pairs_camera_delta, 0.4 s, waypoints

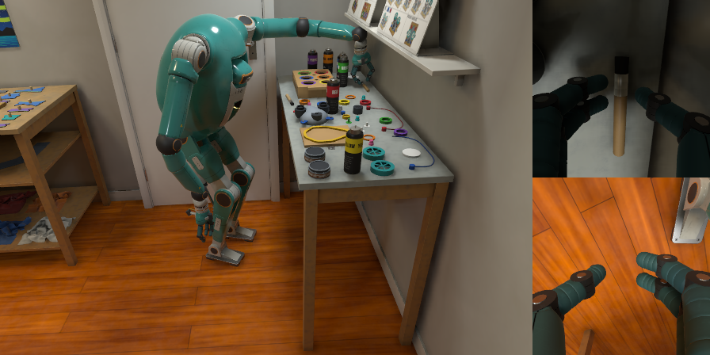R -276 268 1743, 3 86 50, 31 -49 81, 30, tips 0 -24 145, 12 23 147, -12 23 147. L 488 -493 1922, 24 73 64, 97 -21 -11, 26, tips 0 22 145, 12 -21 147, -12 -21 146. Base. Camera 1435, -4 -86 -51

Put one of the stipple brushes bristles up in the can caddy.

R: position x=-1 y=-1 z=+0 rotation rx=+0.1 ry=-0.1 rz=+0.3 grip=-1 thumb thumb_x=+0 thumb_y=+0 thumb_z=+0 index index_x=+0 index_y=+0 index_z=+0 middle middle_x=+0 middle_y=+0 middle_z=+0 | L: position x=+2 y=+7 z=+6 rotation rx=-1.4 ry=-2.3 rz=+3.0 grip=-1 thumb thumb_x=+0 thumb_y=+0 thumb_z=+0 index index_x=+0 index_y=+0 index_z=+0 middle middle_x=+0 middle_y=+0 middle_z=+0 | base forward=+0 left=+0 turn_left=+0.0
